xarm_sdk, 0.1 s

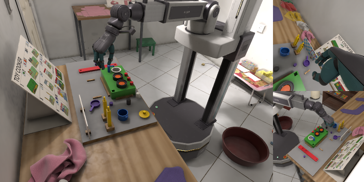R 739 40 1045, 1 -1 -100, 98 22 0, 27, tips 15 27 122, 24 69 123, 6 69 123, -9 32 78, -18 32 70. Base. Camera 1079 712 1473, -49 -62 -61, -81 59 4
arm.set_servo_cartesian([739.1, 40.0, 1045.4, 179.8, 0.4, 102.8])
arm.set_gripper_position(245)
arm.move_thumb(14.8, 26.9, 121.6)
arm.move_index(23.8, 68.5, 123.0)
arm.move_middle(6.3, 68.8, 122.9)
arm.move_ring(-8.8, 31.6, 78.3)
arm.move_little(-18.0, 31.8, 70.0)
base.move(0.0, 0.0, 0.0)

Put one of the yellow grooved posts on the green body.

arm.set_servo_cartesian([774.0, 92.8, 1043.4, 179.8, 0.5, 91.3])
arm.set_gripper_position(247)
arm.move_thumb(14.6, 27.2, 121.7)
arm.move_middle(6.3, 68.0, 123.1)
arm.move_ring(-8.9, 31.4, 77.6)
arm.move_little(-17.7, 32.0, 70.7)
